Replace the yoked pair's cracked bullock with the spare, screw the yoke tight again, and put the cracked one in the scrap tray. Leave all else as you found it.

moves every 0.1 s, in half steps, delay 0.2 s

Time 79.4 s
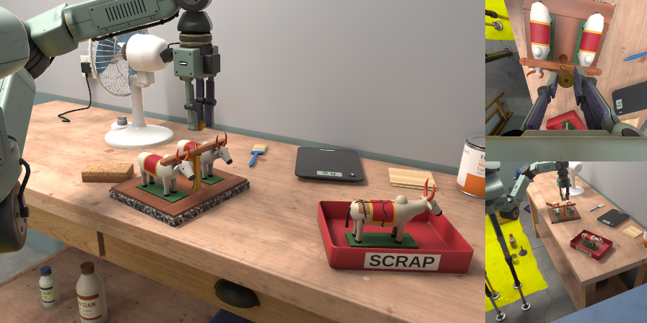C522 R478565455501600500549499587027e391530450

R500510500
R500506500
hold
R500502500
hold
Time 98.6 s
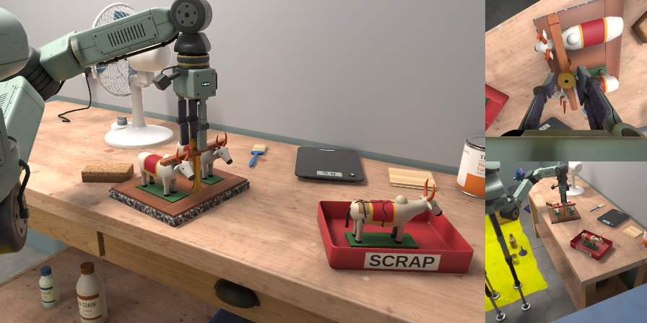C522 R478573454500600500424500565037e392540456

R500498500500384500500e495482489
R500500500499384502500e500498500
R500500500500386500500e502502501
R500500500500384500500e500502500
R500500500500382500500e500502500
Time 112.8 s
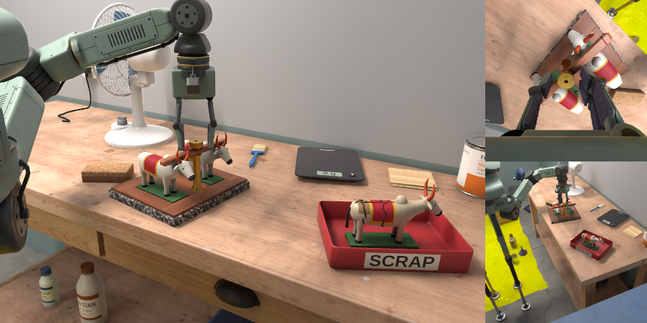C522 R478573454501600499400501490048e393543458

R498458499500496500500
R497432498500490500500
R489420487500480500500
R477420474500466500500
R462436457502456501500e466444458
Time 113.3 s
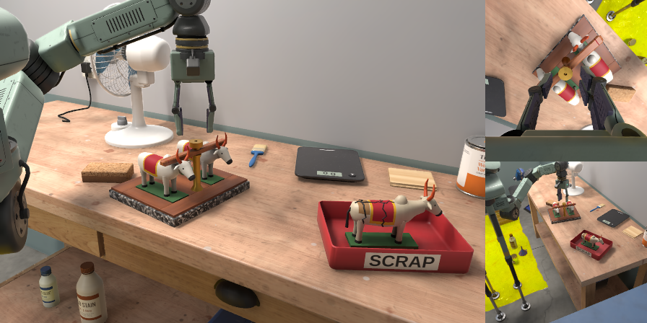C522 R477561453501600499401501483048e394536455

R448462442502452501500e444452454
R444484437500456500500
R450496443500464500500
R462502457500476500500
R472502470497486500500
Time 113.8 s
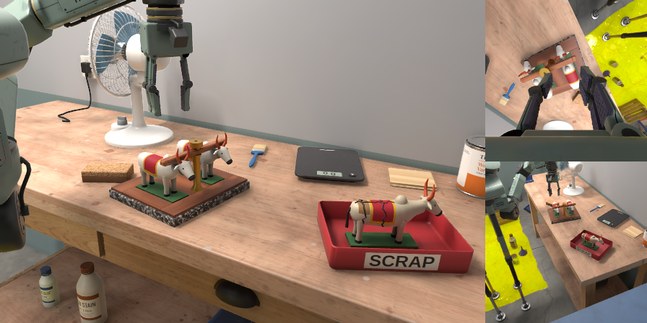C522 R465551440501600501415501448048e382526444

R483500483497494500500
R493498492
hold
R502498501
hold
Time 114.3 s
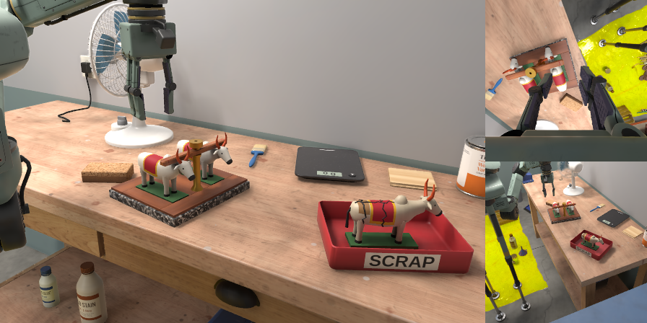C522 R461551435501600501418501442048e378525442

hold
hold
hold
hold
hold
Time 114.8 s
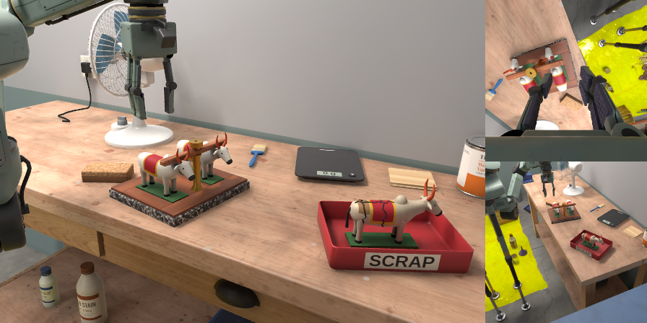C522 R461551435501600500418501442048e378525442

hold
hold
hold
hold
hold
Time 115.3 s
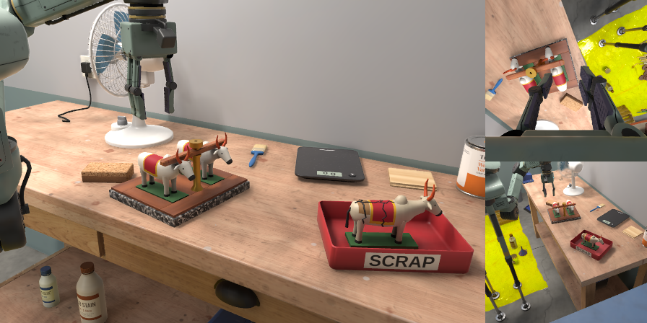C522 R461551435501600500418501442048e378525442

done
